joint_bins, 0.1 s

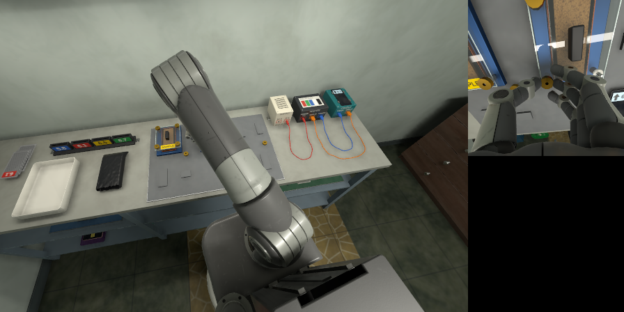R joints -21 53 -20 92 14 46 89, 648 68 71, 0 0 -100, -39 -92 0, 21, tips 0 -21 175, 30 16 176, 0 23 178, -30 16 176. Torso joints 859. Camera 6 132 894, 50 -20 -84, -36 -93 0

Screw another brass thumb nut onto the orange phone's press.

122 131 119 127 138 132 156 34 128 126 129 128 129 128 128 130 129 128 129 128 128
